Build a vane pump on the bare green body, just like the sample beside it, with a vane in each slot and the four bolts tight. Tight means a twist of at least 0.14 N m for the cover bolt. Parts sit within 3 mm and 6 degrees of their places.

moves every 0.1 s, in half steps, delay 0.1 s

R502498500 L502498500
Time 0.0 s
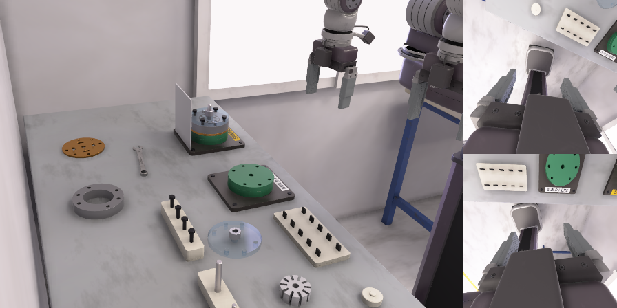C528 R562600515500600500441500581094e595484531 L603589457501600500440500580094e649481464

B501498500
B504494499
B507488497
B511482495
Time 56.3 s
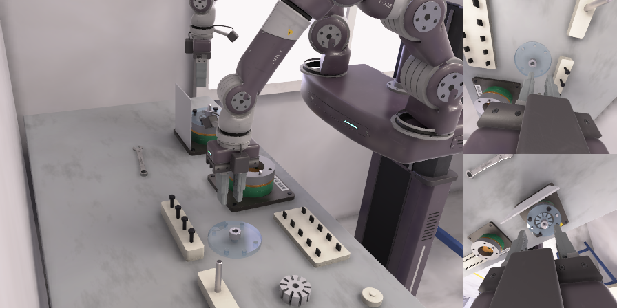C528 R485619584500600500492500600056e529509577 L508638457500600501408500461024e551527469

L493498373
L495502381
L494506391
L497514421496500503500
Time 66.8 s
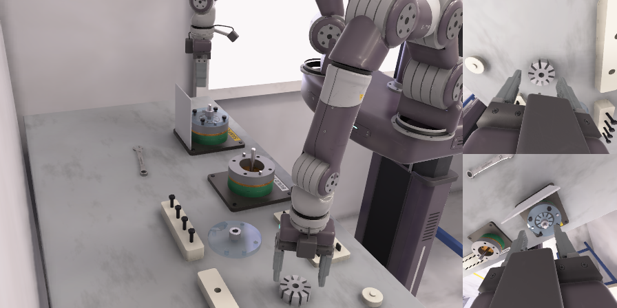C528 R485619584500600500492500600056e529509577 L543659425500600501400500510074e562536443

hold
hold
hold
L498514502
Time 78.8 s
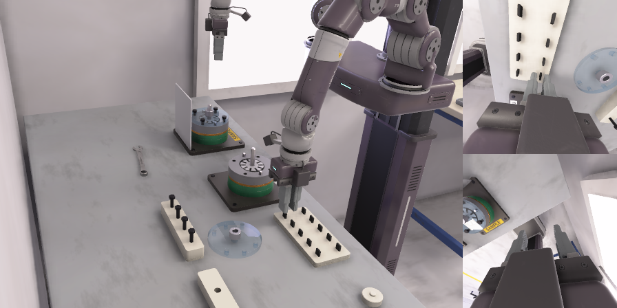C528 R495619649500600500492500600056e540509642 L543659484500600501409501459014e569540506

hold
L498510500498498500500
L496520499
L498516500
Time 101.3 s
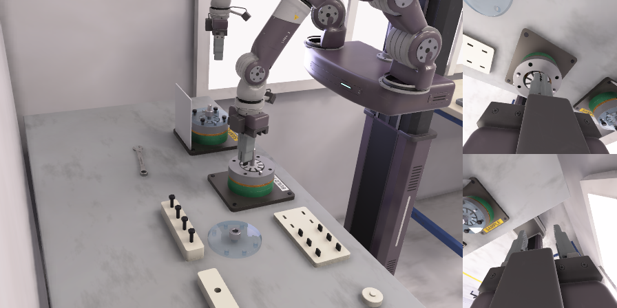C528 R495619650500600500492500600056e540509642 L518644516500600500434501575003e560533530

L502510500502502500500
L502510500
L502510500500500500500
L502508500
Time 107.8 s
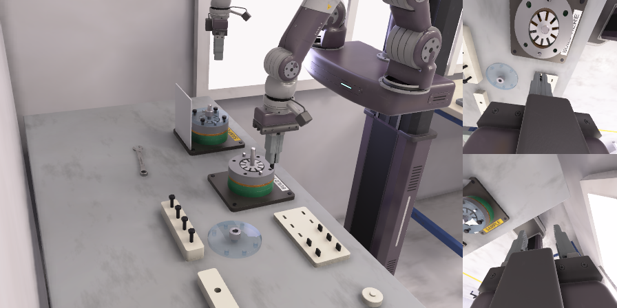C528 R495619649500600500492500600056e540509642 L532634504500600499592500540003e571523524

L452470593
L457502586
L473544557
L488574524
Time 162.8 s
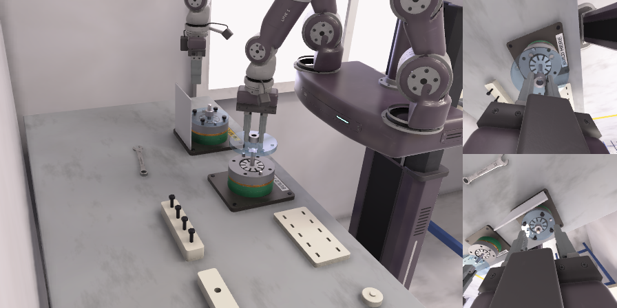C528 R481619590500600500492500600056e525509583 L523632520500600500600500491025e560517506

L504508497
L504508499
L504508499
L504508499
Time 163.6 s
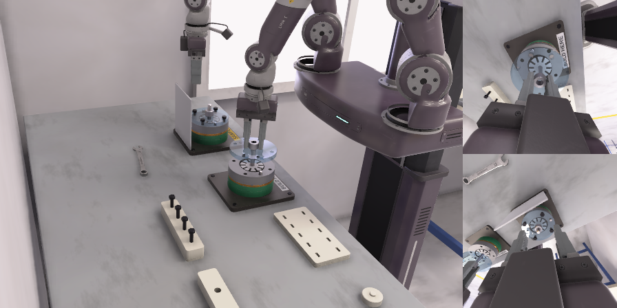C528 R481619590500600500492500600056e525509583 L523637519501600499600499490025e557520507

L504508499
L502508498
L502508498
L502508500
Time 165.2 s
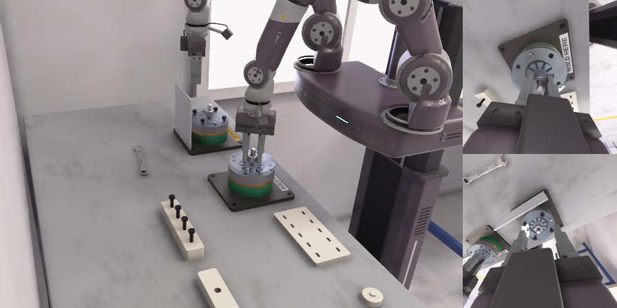C528 R481619590500600500492500600056e525509583 L523646519500600499600499490025e553526509

L502502500500500502515
hold
hold
hold
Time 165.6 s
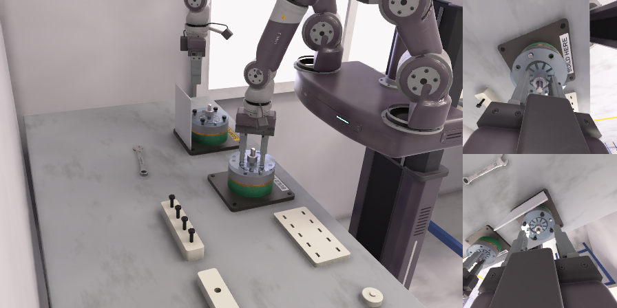C528 R481619590500600500492500600056e525509583 L523646519500600499600500490040e552527509

L504494497
L504478497
L502462498
L502454498
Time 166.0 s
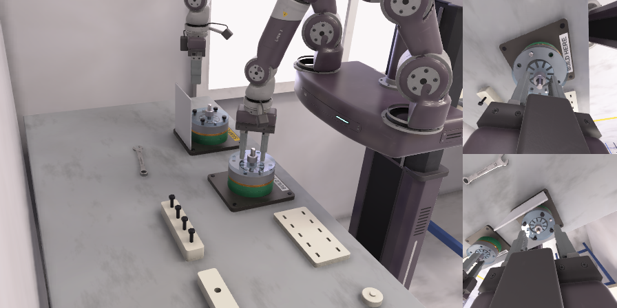C528 R481619590500600500492500600056e525509583 L523643519500600499600500490040e553525508

L495452495500498500484
L478466479500482498500
L464482467500460498500
L462494468502430500500
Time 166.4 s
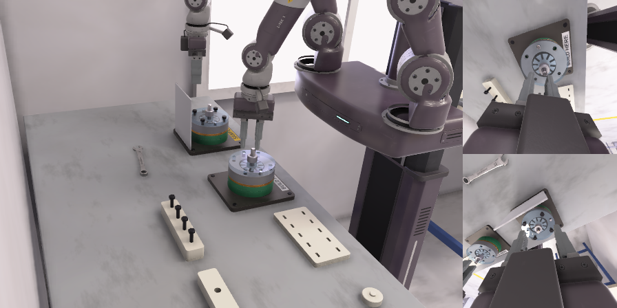C528 R481619590500600500492500600056e525509583 L520635516500600500600500500024e557520506

L467500473500406500500
L469502473500392500500
L469504473500390502500
L465506469500392502500
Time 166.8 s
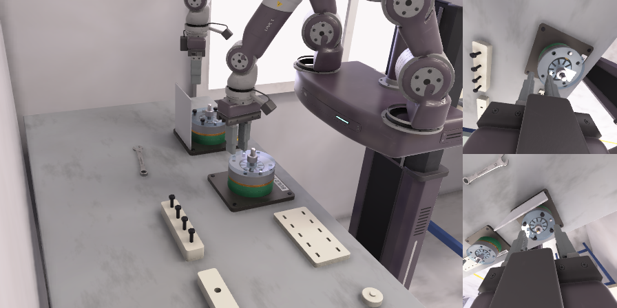C528 R481619590500600500492500600056e525509583 L512636510501600500576499565024e553522502

L460508466500392500500
L458510464500392500500
L455510463500390502500
L455510461500390502500
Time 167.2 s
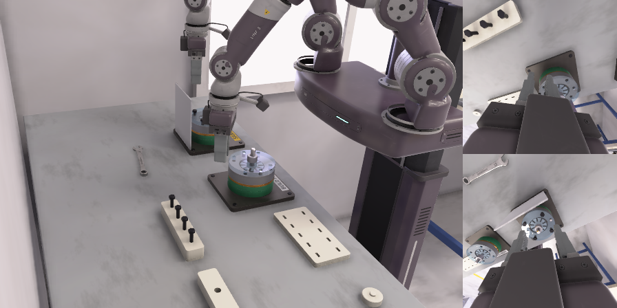C528 R481619590500600500492500600056e525509583 L502638503501600500504500600024e547527498

L457510460500390502500
L455510463500390502500
L458512466500392502500
L462512468500390502500
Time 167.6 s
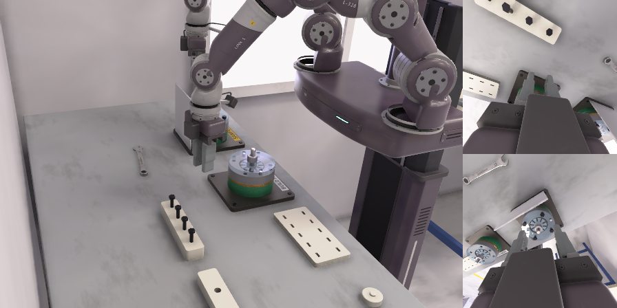C528 R481619590500600500492500600056e525509583 L492640496501600501430500571024e541533493

L465510469498390502500
L469510473498392500500
L471512474500396502500
L465518471500414502500
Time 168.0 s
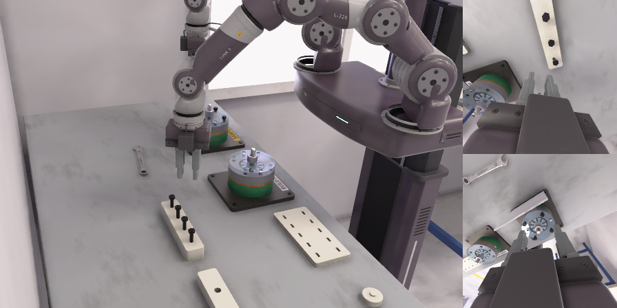C528 R481619590500600500492500600056e526509583 L484643490501600500400501496024e536539490

L465524469500440502500
L472530476498468502500
L483532485
L495520493
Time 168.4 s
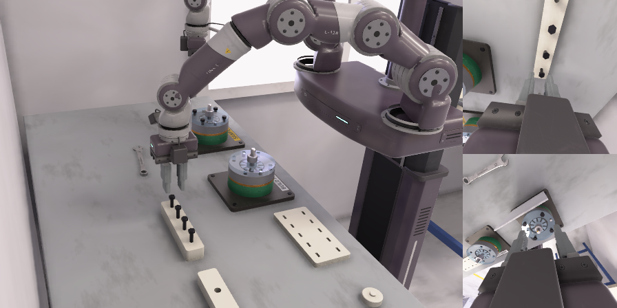C528 R481619590500600500492500600056e526509583 L477649484501600500409501459024e532548487

hold
hold
hold
L500510502502500500500
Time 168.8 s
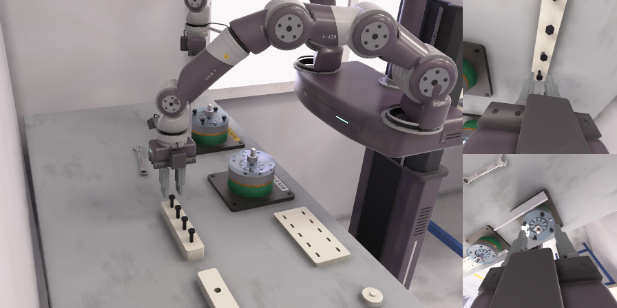C528 R481619590500600500492500600056e526509583 L476651484500600500409500459024e531551486

L501520504
L503516504
hold
hold
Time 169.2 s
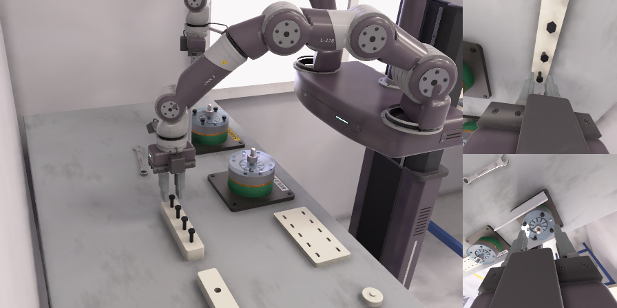C528 R481619590500600500492500600056e525509583 L476654484501600500409501459024e530554486

hold
L502498500500500502476
hold
hold
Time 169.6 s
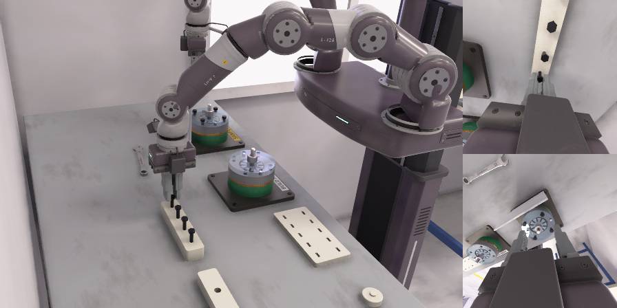C528 R481619590500600500492500600056e526509583 L476654485500600500409500459012e530553486

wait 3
L504480497
L504462497
L504452499
L504448501
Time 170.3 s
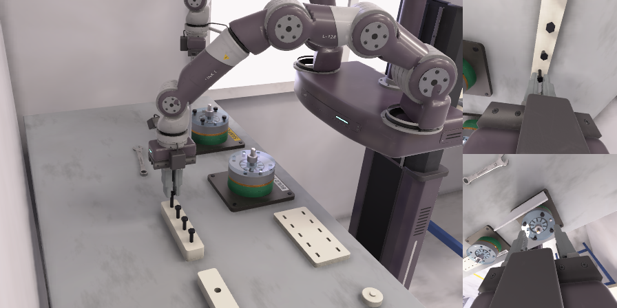C528 R481619590500600500492500600056e525509583 L476650484500600501409500459012e531550486

L512450512
L527456526500498498500
L549462549500484498500
L564466570502470498500
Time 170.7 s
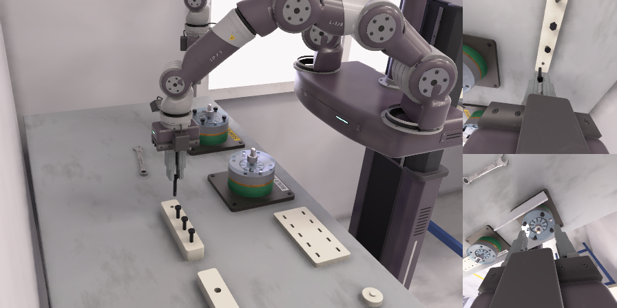C528 R481619590500600500492500600056e525509583 L478640487500600500409500459012e535542488

L574470581502464500500
L579472584500464500500
L578476582502464498500
L578478582502462498500
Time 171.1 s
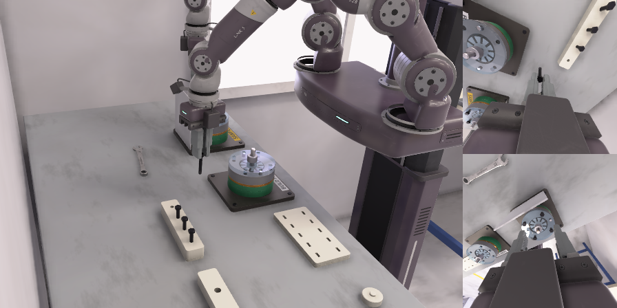C528 R481619590500600500492500600056e525509583 L493634503499600500422499438012e544529497

L572482577502466498500
L564488568502472498500
L547502549502482498500
L527514528
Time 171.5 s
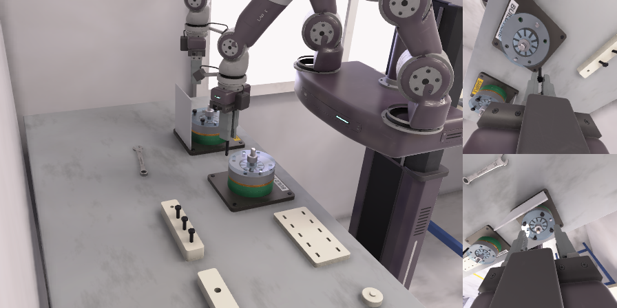C528 R481619590500600500492500600056e525509583 L508630520500600500440500420012e553521506

L512512510
L504504501
hold
L504498499
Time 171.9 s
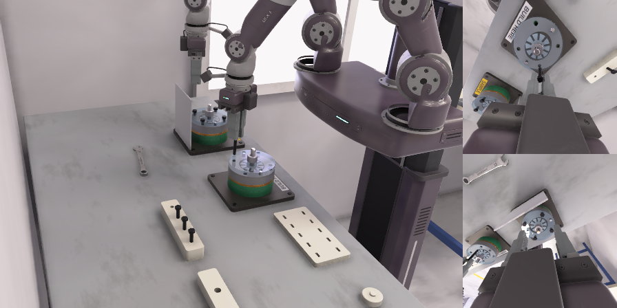C528 R481619590500600500492500600056e525509582 L511632523501600500442501419012e554522508

hold
hold
L502500500
L500502502500500502500
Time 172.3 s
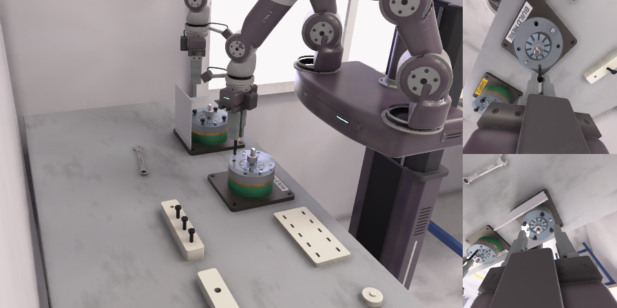C528 R481619590500600500492500600056e525509583 L512632523501600500442501419012e554522508

L501502504
L502502502
L504504499
L504506497
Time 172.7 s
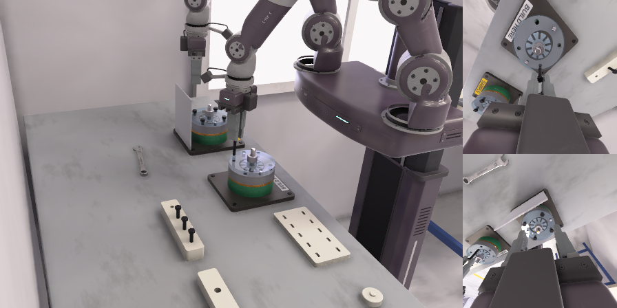C528 R481619590500600500492500600056e525509583 L511633524500600500442500419012e554522508

L504508499
L502510500
L502510500
L502510498
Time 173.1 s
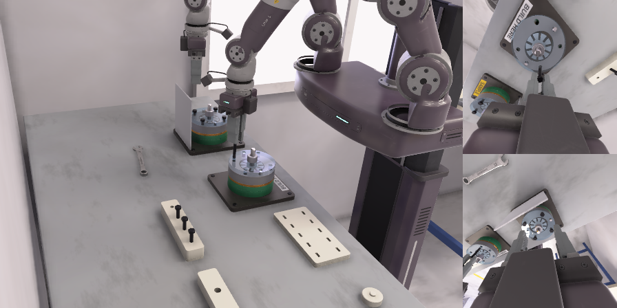C528 R481619590500600500492500600056e525509583 L512636524500600500442500419012e553524509

L502510500
L504510499
L504510499
L504510499
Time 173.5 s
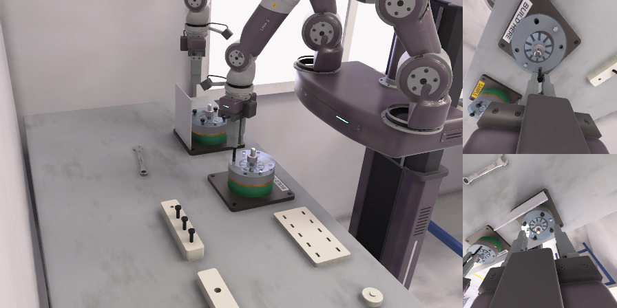C528 R481619590500600500492500600056e525509583 L512638524500600500442500419012e552525509

L502510500
L502508500
L504508499
L504510499
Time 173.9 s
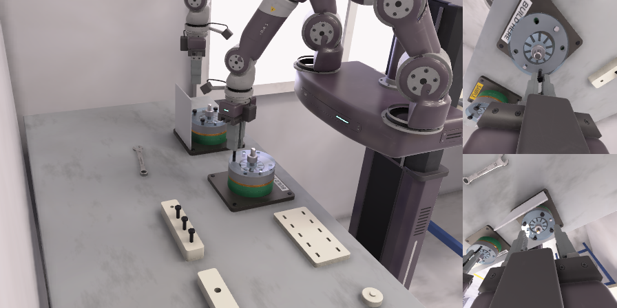C528 R481619590500600500492500600056e525509583 L512641524500600500442500419012e551527510

L504510499
L504510499
L504510499
L502510500
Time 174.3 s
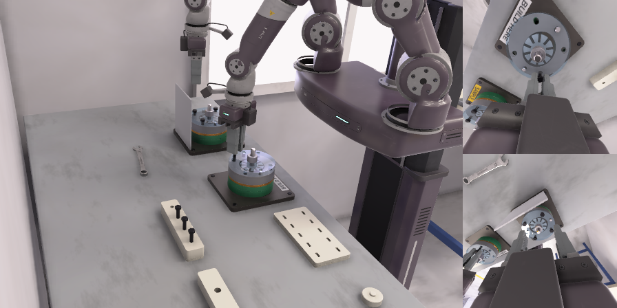C528 R481619590500600500492500600056e525509583 L512643524500600500442500419012e550528510

L502508500
L504508499
L504506501
L502498500
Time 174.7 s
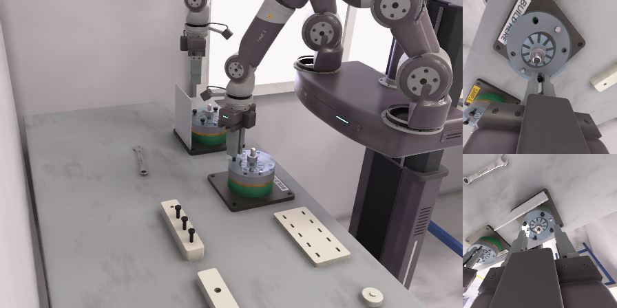C528 R481619590500600500492500600056e525509583 L512645524500600500442500419012e549530510

hold
hold
hold
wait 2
L504498501500504500500
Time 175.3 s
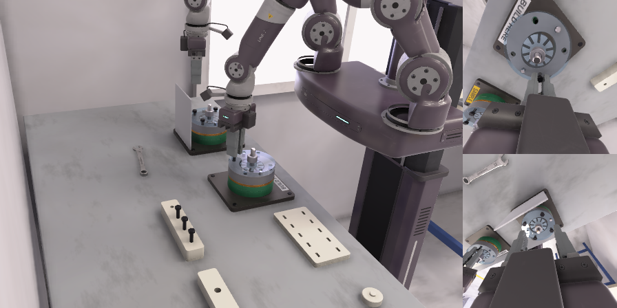C528 R481619590500600500492500600056e525509583 L512645524500600500442500419012e549530510

L504498501500524500500
L504498501500548500500
L504498501498574500500
L504498501498594500500
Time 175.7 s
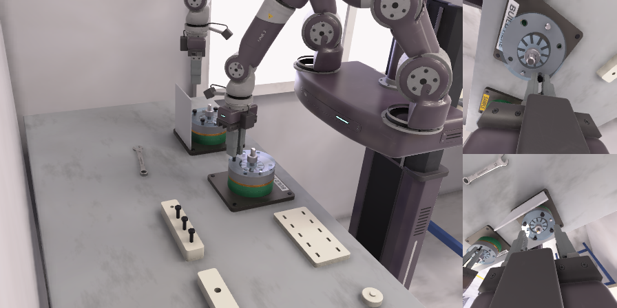C528 R481619590500600500492500600056e525509583 L512645524500600500423500436012e549530510

L504498499500604500500
L502498500500608500500
L502498500498606500500
L502498500498604500500
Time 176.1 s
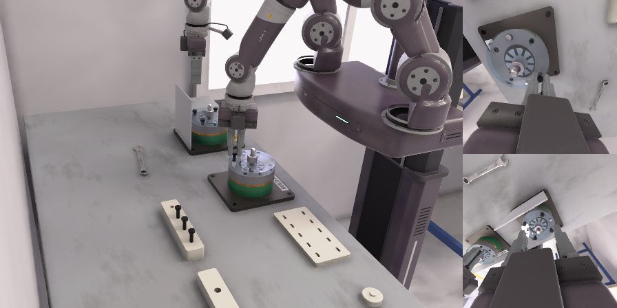C528 R481619590500600500492500600056e525509583 L512645524500600500400500508012e549530510

L502498500498606500500
L502498500498604500500
L500498500498606500500
L500498500500604500500
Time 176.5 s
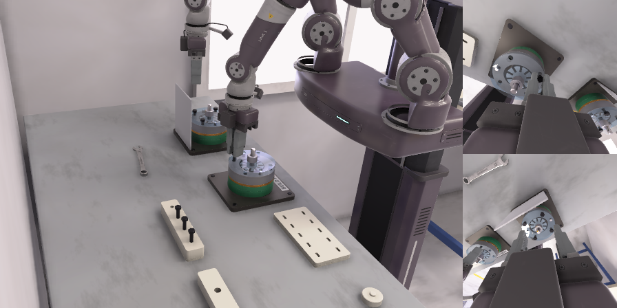C528 R481619590500600500492500600056e525509583 L512645524500600500435500576012e549530510

L500498502500604500500
L500498502498606500500
L500498502498606500500
L500498502498606500500
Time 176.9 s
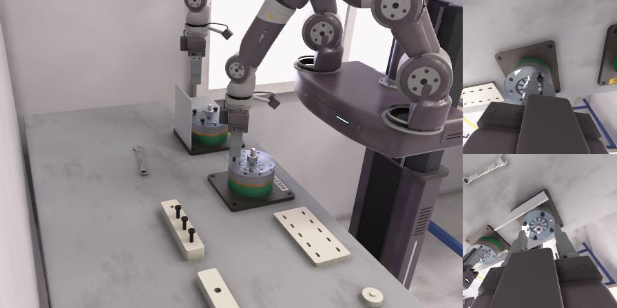C528 R481619590500600500492500600056e525509583 L512645524500600500509500600012e549530510

L500498502498604500500
L500498502500606502500
L501498504500606502500
L501498504498606500500
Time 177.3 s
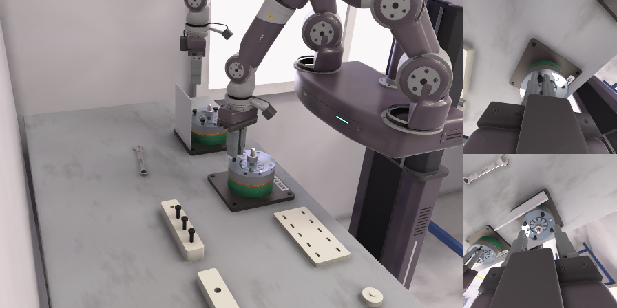C528 R481619590500600500492500600056e525509583 L512645523500600500577500564012e549530510

L501498504498606500500
L501498504500606502500
L501498504500604502500
L503498504500604500500
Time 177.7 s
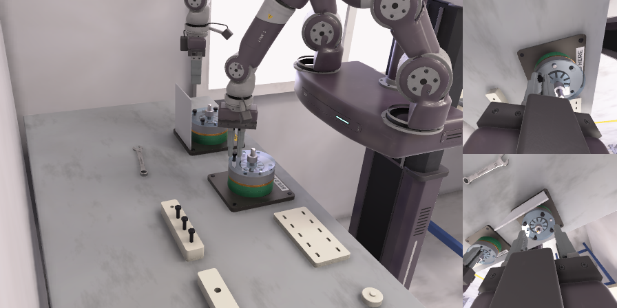C528 R481619590500600500492500600056e525509583 L512645523500600500599500490012e549530510

L503498504500606500500
L503498504500604500500
L503498504500604500500
L503498504500604500500
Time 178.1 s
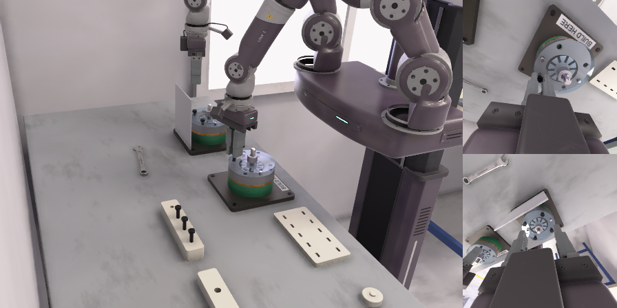C528 R481619590500600500492500600056e525509583 L512645524500600500563500422012e549530510

L505498503500592500500
L505498503500578500500
L505498503500562500500
L505498503500544500510
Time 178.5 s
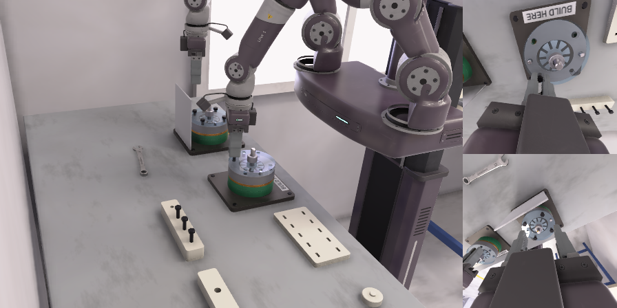C528 R481619590500600500492500600056e525509583 L512645524500600500503500400012e549530510

L504498501500522500508
hold
L504500499500500500500
L502500498500498500500
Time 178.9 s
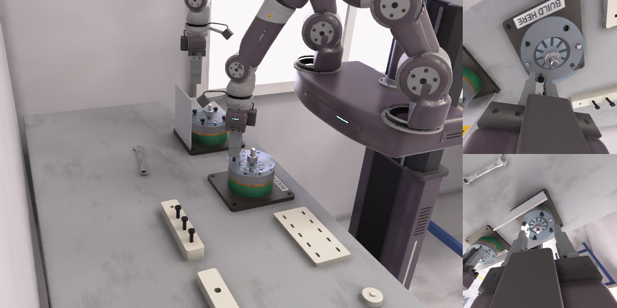C528 R481619590500600500492500600056e525509583 L512645524500600500488500401020e549530511

L502498498500484500500
L504496497500466500500
L506496499500440500500
L504498499500418500500
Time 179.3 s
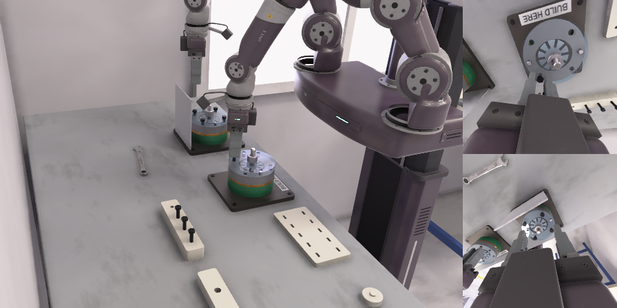C528 R481619590500600500492500600056e525509583 L512645524500600500506500400020e549530510

L502498500502402502500
L502498498502396502500
L502498498502392500500
L502498500500388500500
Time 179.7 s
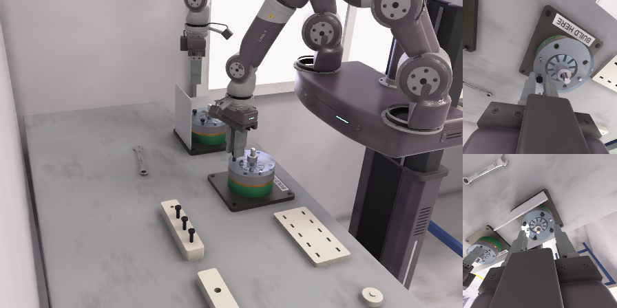C528 R481619590500600500492500600056e525509583 L512645524500600500579500438020e549530510

L502498500500388500500
L504500499502392500500
L504500499502390500500
L502498500500392500500
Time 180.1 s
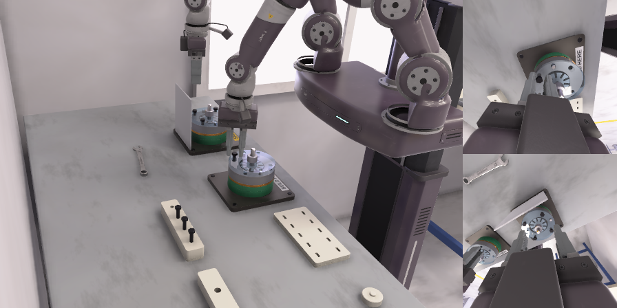C528 R481619590500600500492500600056e525509583 L512645524500600500600500506020e549530510

L502498500500390500500
L504498499502390502500
L504498499502390502500
L502498498502390500500
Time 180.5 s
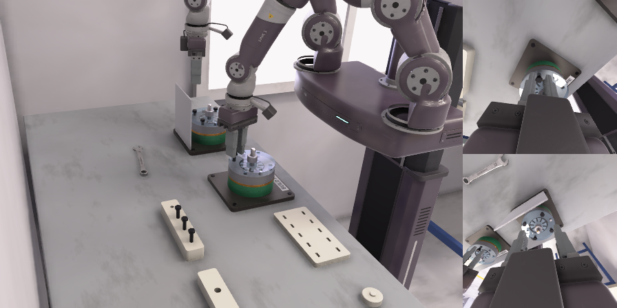C528 R481619590500600500492500600056e525509583 L512645524499600500563500578020e549530510

L502498498502390500500
L502498500502390500500
L504498499500392500500
L504498499500392500500
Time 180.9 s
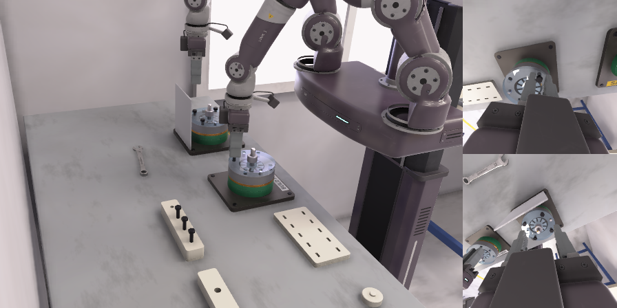C528 R481619590500600500492500600056e525509583 L512645524500600500486500599020e549530510

L502498500502390502500
L502498500502392502500
L504500497502390500500
L504500499502388500500
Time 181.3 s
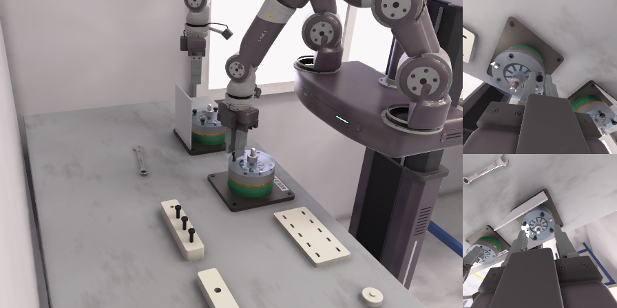C528 R481619590500600500492500600056e525509583 L512645524500600500418500557020e549530510

L502498500500390500500
L502498500500396502500
L502498500500414502500
L504498499502436502500
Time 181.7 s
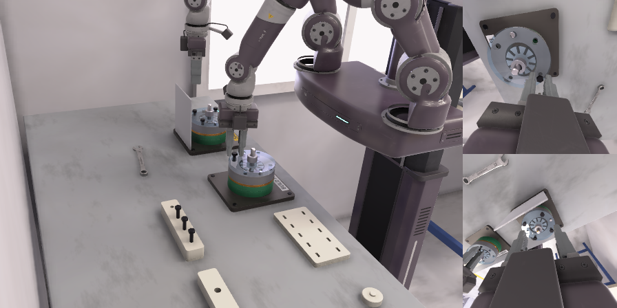C528 R481619590500600500492500600056e525509583 L512645524500600500402500481020e549530510

L502498500502466500500
L502498498500490500500
hold
hold
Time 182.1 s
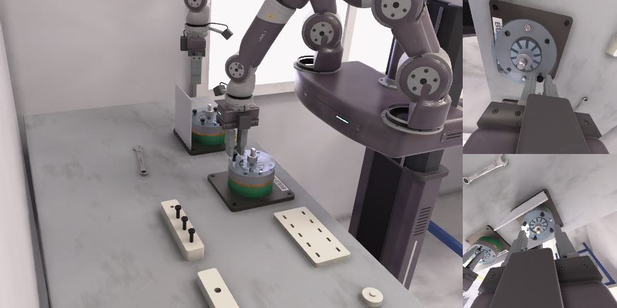C528 R481619590500600500492500600056e525509583 L512645524500600500408500460020e549530510

L504498499500500500480
hold
hold
hold
